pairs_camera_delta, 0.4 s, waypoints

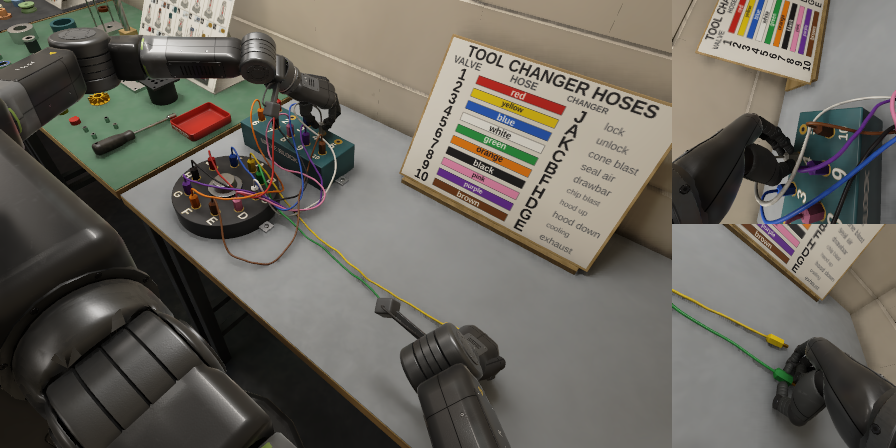R 188 234 673, 0 69 73, 76 -47 44, 3, tips 18 33 106, 18 59 107, 7 43 69, -10 40 61, -21 40 55. L -34 -232 965, 4 39 92, -100 9 1, 7, tips 17 -35 124, 24 -56 125, 7 -58 127, -10 -43 56, -22 -42 51. Base. Camera 645, 0 -68 -73

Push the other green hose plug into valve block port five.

R: position x=-2 y=-7 z=-5 rotation rx=+0.0 ry=+0.2 rz=+0.0 grip=-3 thumb thumb_x=+0 thumb_y=+7 thumb_z=-4 index index_x=+1 index_y=-7 index_z=-3 middle middle_x=+0 middle_y=+0 middle_z=-4 ring ring_x=+0 ring_y=+0 ring_z=-4 little little_x=+0 little_y=+1 little_z=-3 | L: position x=+0 y=+1 z=+0 rotation rx=+0.1 ry=-0.3 rz=+0.3 grip=-1 thumb thumb_x=+0 thumb_y=+1 thumb_z=+0 index index_x=+0 index_y=+0 index_z=+0 middle middle_x=+0 middle_y=+0 middle_z=+0 ring ring_x=+0 ring_y=+0 ring_z=+0 little little_x=+0 little_y=+0 little_z=+0 | base forward=+0 left=+0 turn_left=+0.0
